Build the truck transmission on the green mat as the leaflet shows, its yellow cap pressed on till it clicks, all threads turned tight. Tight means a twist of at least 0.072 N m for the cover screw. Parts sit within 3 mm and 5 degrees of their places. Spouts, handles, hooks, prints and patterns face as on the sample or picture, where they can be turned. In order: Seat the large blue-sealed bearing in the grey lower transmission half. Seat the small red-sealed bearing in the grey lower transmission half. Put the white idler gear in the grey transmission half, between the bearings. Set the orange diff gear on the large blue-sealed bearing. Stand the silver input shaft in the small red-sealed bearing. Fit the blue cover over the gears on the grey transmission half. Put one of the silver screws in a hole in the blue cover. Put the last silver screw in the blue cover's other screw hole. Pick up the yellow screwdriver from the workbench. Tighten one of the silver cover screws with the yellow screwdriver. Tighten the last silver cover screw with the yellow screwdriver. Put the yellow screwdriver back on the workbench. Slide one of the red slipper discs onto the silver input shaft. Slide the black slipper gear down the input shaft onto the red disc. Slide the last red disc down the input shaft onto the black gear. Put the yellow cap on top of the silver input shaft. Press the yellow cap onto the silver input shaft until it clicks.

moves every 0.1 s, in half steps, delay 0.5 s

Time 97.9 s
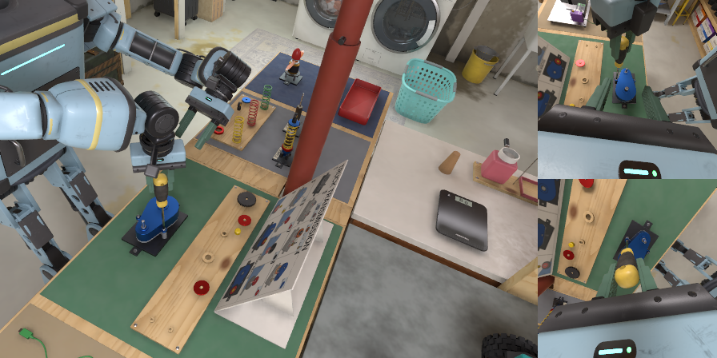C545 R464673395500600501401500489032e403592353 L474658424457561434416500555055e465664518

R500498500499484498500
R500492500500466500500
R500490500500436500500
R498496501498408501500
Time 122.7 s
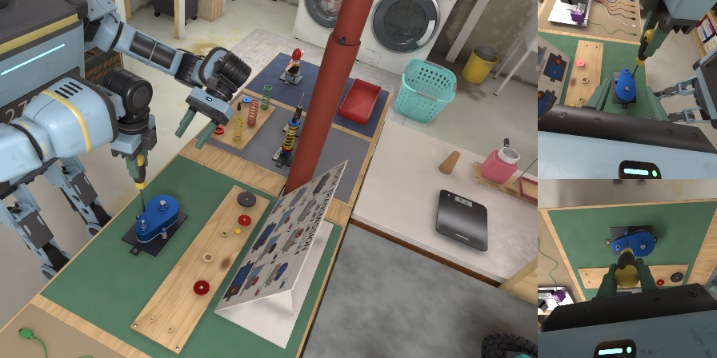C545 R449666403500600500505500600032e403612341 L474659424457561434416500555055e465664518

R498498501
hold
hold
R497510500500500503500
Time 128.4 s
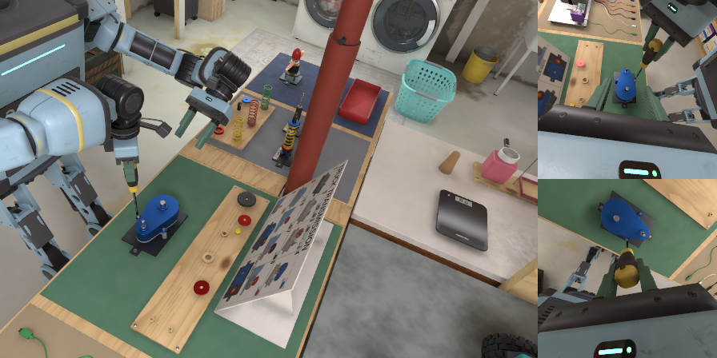C545 R444671403499600500548501412032e401608340 L474658424457561434416500555055e465664518

R503500500498396501500
R501498502498398501500
R501500502500398503500
R501500502500398503500
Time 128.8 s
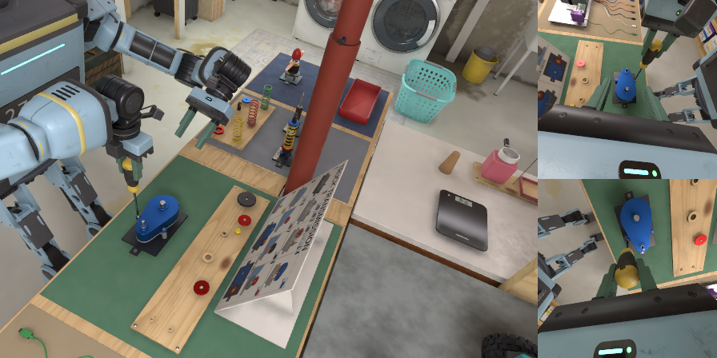C545 R445671403500600499596500472032e402611340 L474659424457561434416500555055e465664518

R501500502500398500500e502506499
R501500502500398500500
R501500502498398501500
R501498502498396501500
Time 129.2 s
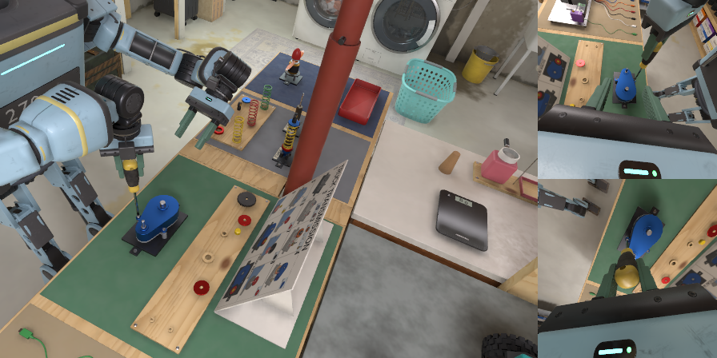C545 R445671403500600499592500539032e402613340 L474658424457561434416500555055e465664518

R498500501500396503500e500506500
R498500501500404503500
R498500501500442500500
R498500501500480500500
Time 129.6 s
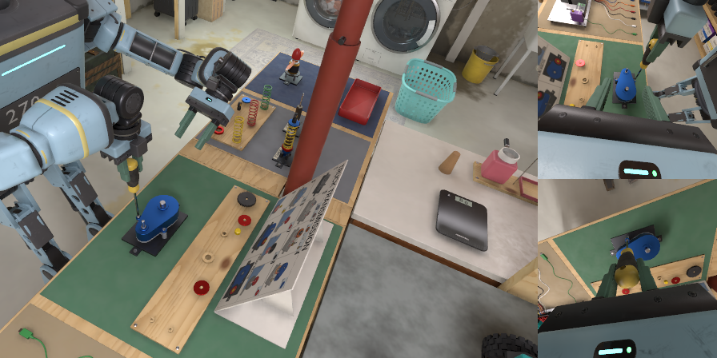C545 R445671404501600500529500596032e403616339 L474659424457561434416500555055e465664518

hold
hold
R500508500
R500514500500508500500
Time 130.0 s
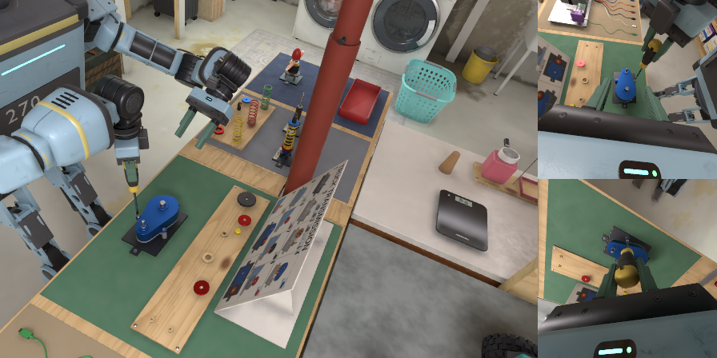C545 R445671404500600500463500593032e403617339 L474658424457561434416500555055e465664518

R502510499500546500500
R502504499500586500500
R500506497502606499500
R499504498502610499500e497488500
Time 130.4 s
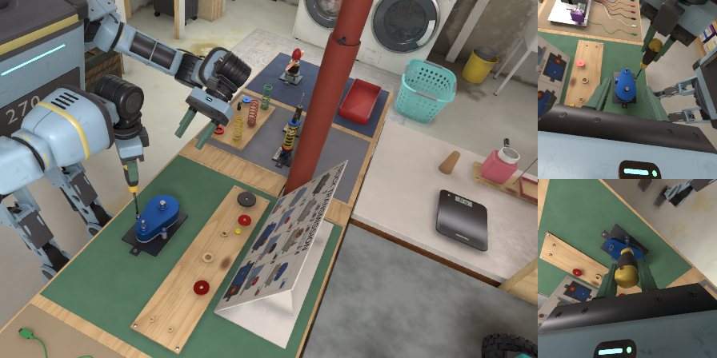C545 R445671404500600500455500589032e403618339 L474658424457561434416500555055e465664518

R499502498502610499500
R499502498500610500500
R499502498500608500500
R499504498500608500500e498488501
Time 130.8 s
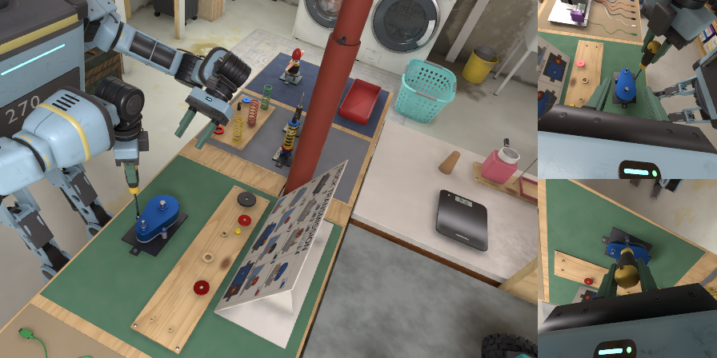C545 R445672404500600500487500599032e403618339 L474658424457561434416500555055e465664518

R499504498500608500500
R497504500499608498500
R497504500499608498500
R499504498502610499500e497486500
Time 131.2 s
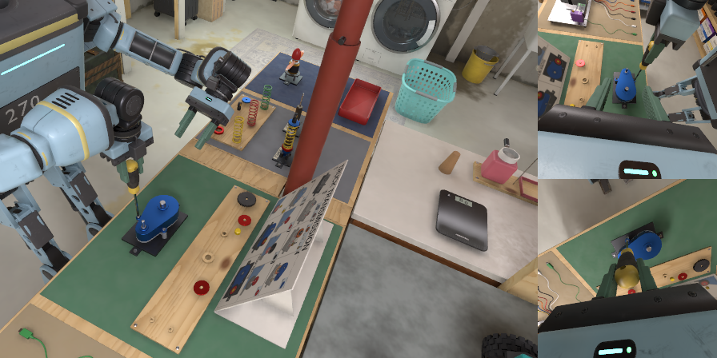C545 R445673403500600499572500569032e402615339 L474659424457561434416500555055e465664518

R499504498502610499500
R497504500500608500500
R497504500500608500500
R498504501500608500500
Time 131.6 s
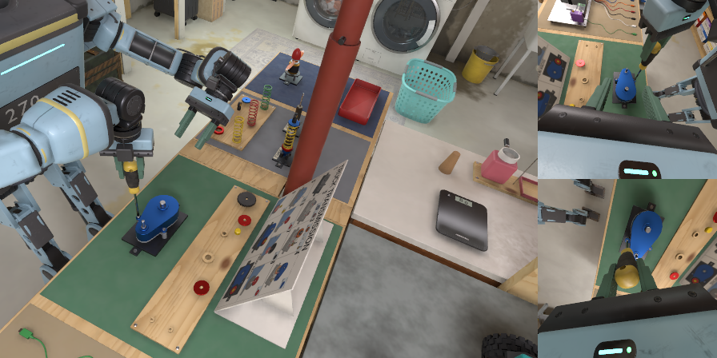C545 R445673403500600499600500504032e402613340 L474658424457561434416500555055e465664518

R498504501500608500500e499482506
R498504501500608500500
R498504501500610500500
R498504501500610500500
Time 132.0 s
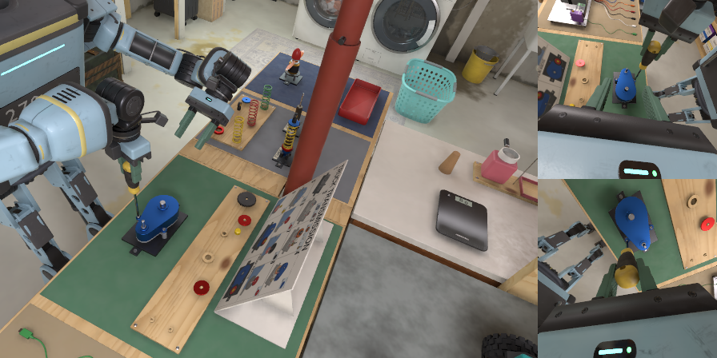C545 R445673403499600500563500422032e402610340 L474658424457561434416500555055e465664518

R498504501500608500500
R500504500500608500500e498480507
R500504500500608500500
R500504500500602500500
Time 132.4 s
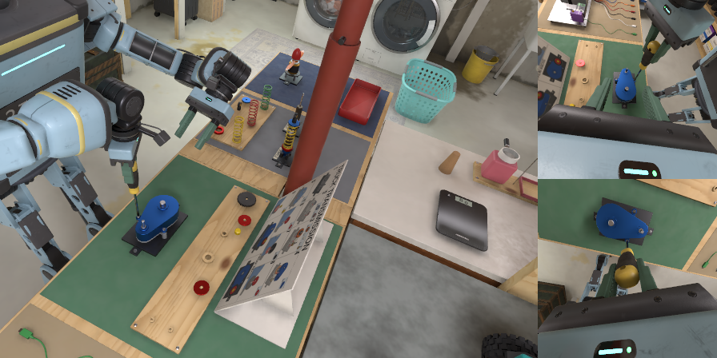C545 R444673404499600500485500401032e401606341 L474659424457561434416500555055e465664518

R500504500500564500500
hold
hold
hold
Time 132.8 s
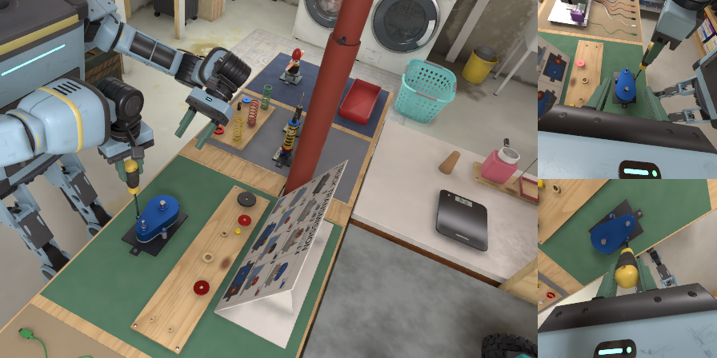C545 R445673404500600501417500444032e401602342 L474658424457561434416500555055e465664518

R499498498500484503500
R499492498500464503500
R499492498500434503500
R499496498500408500500
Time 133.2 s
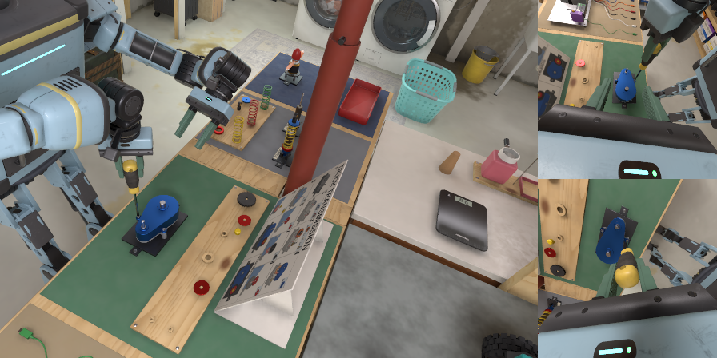C545 R445673404500600501402500480032e400601342 L474658424457561434416500555055e465664518

R499498498500396500500e502512496
R500498500498396501500
R500500500498396501500
R500500497501394502500
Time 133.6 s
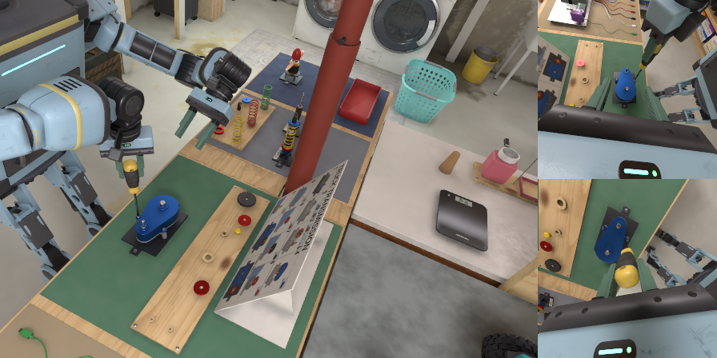C545 R445672404499600501408499461032e401602342 L474658424457561434416500555055e465664518

R500500497501394502500
R502500499500394500500e502510499
R500500500498394501500
R500500500498396501500
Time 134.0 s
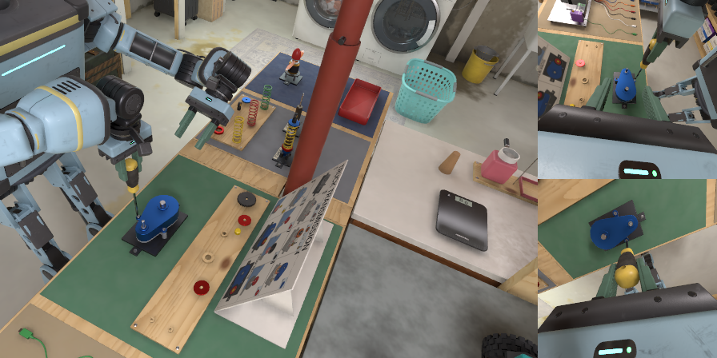C545 R444671404499600500453500412032e401605341 L474658424457561434416500555055e465664518

R502502499498396501500
R502500499500394500500
R500500500500394503500e502508499
R503500500500394503500
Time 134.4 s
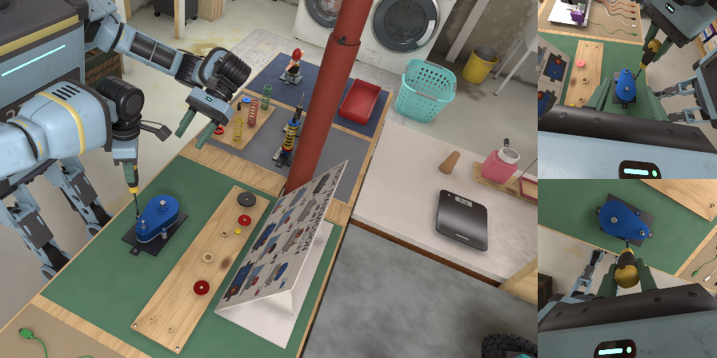C545 R444672403499600500531500405032e401608340 L474658424457561434416500555055e465664518

R503498500498394501500
R502500499500394500500
R500500500501396502500
R501500502500396503500e501506502
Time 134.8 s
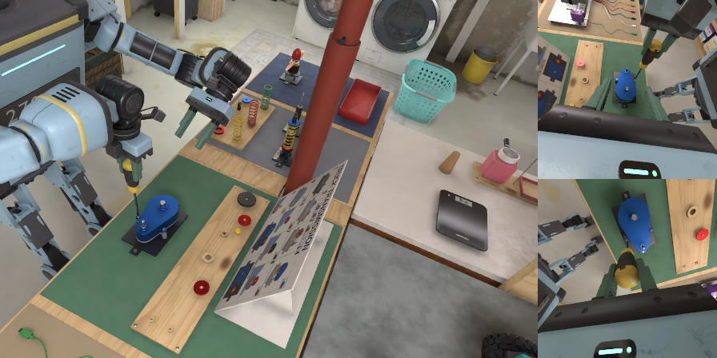C545 R445672403500600499594500466032e402612340 L474658424457561434416500555055e465664518

R501500502498394501500
R500500503498394501500
R501500502498394501500
R501498502498394501500
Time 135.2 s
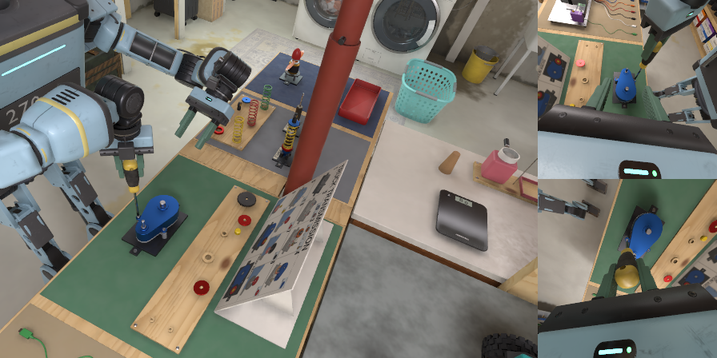C545 R445672403500600499590500544032e402615339 L474658424457561434416500555055e465664518

R498500501498394501500e500504500
R498502501501402502500
R500506500500440500500
R500512500500488500500
